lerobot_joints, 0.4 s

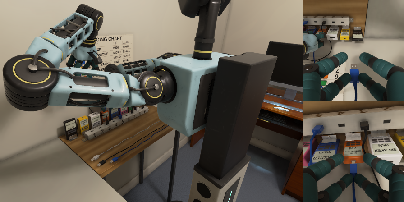R joints 85 -12 -95 65 66 -79 -13, 510 143 119, 38 1 -93, -7 100 -1, 27, tips 19 -22 131, 19 22 131, -19 8 131, -19 -8 131. L joints 154 80 -116 132 102 -99 -32, 380 301 357, 40 6 -92, -15 99 0, 17, tips 18 17 131, 19 -17 131, -19 -11 130, -19 16 131. Torso joints 691. Base. Camera -322 557 579, 68 -60 -42, -65 -76 5
{"right_j1.pos": 85.3, "right_j2.pos": -12.2, "right_j3.pos": -95.2, "right_j4.pos": 65.0, "right_j5.pos": 65.7, "right_j6.pos": -79.1, "right_j7.pos": -13.2, "right_grip.pos": 24, "right_thumb_x.pos": 18.6, "right_thumb_y.pos": -21.7, "right_thumb_z.pos": 130.8, "right_index_x.pos": 18.6, "right_index_y.pos": 21.8, "right_index_z.pos": 131.1, "right_middle_x.pos": -18.6, "right_middle_y.pos": 8.2, "right_middle_z.pos": 130.9, "right_ring_x.pos": -18.6, "right_ring_y.pos": -8.2, "right_ring_z.pos": 131.0, "left_j1.pos": 154.1, "left_j2.pos": 80.4, "left_j3.pos": -115.7, "left_j4.pos": 131.8, "left_j5.pos": 102.3, "left_j6.pos": -99.0, "left_j7.pos": -31.7, "left_grip.pos": 15, "left_thumb_x.pos": 18.5, "left_thumb_y.pos": 16.6, "left_thumb_z.pos": 131.2, "left_index_x.pos": 18.6, "left_index_y.pos": -16.7, "left_index_z.pos": 131.2, "left_middle_x.pos": -18.6, "left_middle_y.pos": -11.0, "left_middle_z.pos": 129.7, "left_ring_x.pos": -18.6, "left_ring_y.pos": 15.9, "left_ring_z.pos": 130.9, "t1.pos": 691.4, "forward.pos": 0.0, "left.pos": 0.0, "turn_left.pos": 0.0}

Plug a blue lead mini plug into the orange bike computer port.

{"right_j1.pos": 84.4, "right_j2.pos": -12.7, "right_j3.pos": -95.8, "right_j4.pos": 63.4, "right_j5.pos": 64.8, "right_j6.pos": -78.0, "right_j7.pos": -13.2, "right_grip.pos": 25, "right_thumb_x.pos": 18.6, "right_thumb_y.pos": -21.7, "right_thumb_z.pos": 130.9, "right_index_x.pos": 18.6, "right_index_y.pos": 21.7, "right_index_z.pos": 131.2, "right_middle_x.pos": -18.6, "right_middle_y.pos": -7.6, "right_middle_z.pos": 123.0, "right_ring_x.pos": -18.6, "right_ring_y.pos": 7.7, "right_ring_z.pos": 123.1, "left_j1.pos": 154.1, "left_j2.pos": 80.4, "left_j3.pos": -115.7, "left_j4.pos": 131.8, "left_j5.pos": 102.3, "left_j6.pos": -99.0, "left_j7.pos": -31.7, "left_grip.pos": 15, "left_thumb_x.pos": 18.5, "left_thumb_y.pos": 16.8, "left_thumb_z.pos": 131.2, "left_index_x.pos": 18.6, "left_index_y.pos": -16.8, "left_index_z.pos": 130.7, "left_middle_x.pos": -18.6, "left_middle_y.pos": 4.4, "left_middle_z.pos": 122.8, "left_ring_x.pos": -18.6, "left_ring_y.pos": 0.5, "left_ring_z.pos": 125.0, "t1.pos": 691.4, "forward.pos": 0.0, "left.pos": -0.1, "turn_left.pos": 0.0}
